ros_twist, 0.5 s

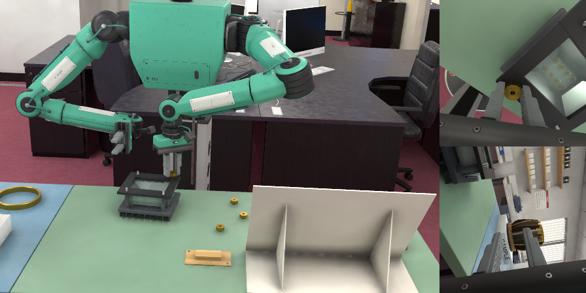R 301 -171 125, 100 0 0, 0 0 100, 30. L 420 48 104, -1 0 -100, 58 -82 0, 23. Base. Camera 2004 375 805, -93 -11 -35, -13 99 4

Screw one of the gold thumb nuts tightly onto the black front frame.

right_twist: {linear: {x: 0.000, y: -0.001, z: 0.000}, angular: {x: 0.00, y: 0.00, z: 0.00}}
right_gripper: {position: 0.030}
left_twist: {linear: {x: 0.001, y: 0.001, z: 0.000}, angular: {x: 0.00, y: 0.00, z: -2.24}}
left_gripper: {position: 0.000}
cmd_vel: {linear: {x: 0.000, y: 0.000}, angular: {z: 0.000}}
